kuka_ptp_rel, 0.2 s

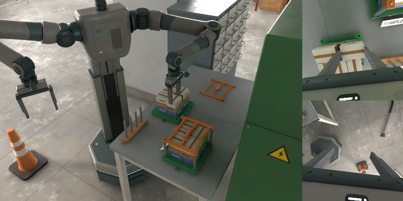R joints -6 111 -6 132 -82 67 -140, 382 -465 283, 0 0 -100, 0 -100 0, 128. L joints 79 54 -97 129 -106 83 108, 458 252 155, 2 1 -100, 51 -86 0, 82. Torso joints 808. Base. Camera 1507 -358 1070, -73 32 -61, 43 90 -4

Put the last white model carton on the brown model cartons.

L: PTP_REL {A1 -0.24, A2 -0.03, A3 -0.02, A4 -0.07, A5 -0.24, A6 -0.08, A7 0.01}
L: GRIP(73.8)
